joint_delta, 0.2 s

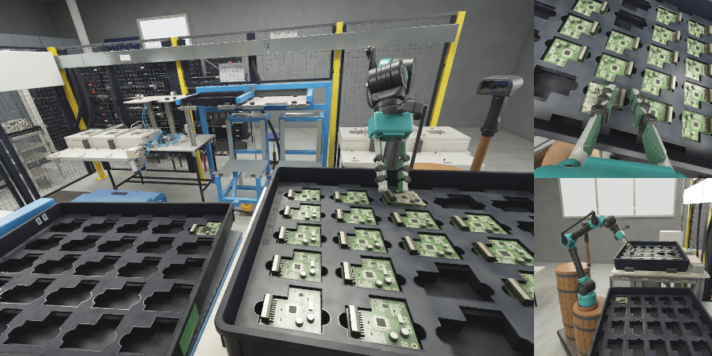R joints -22 -21 64 18 56 -34, 593 188 1325, 42 45 -78, 77 -64 4, 28. Camera 1073 429 1583, -48 -76 -44, -83 56 -6

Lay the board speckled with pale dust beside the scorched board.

R500497510499501500500
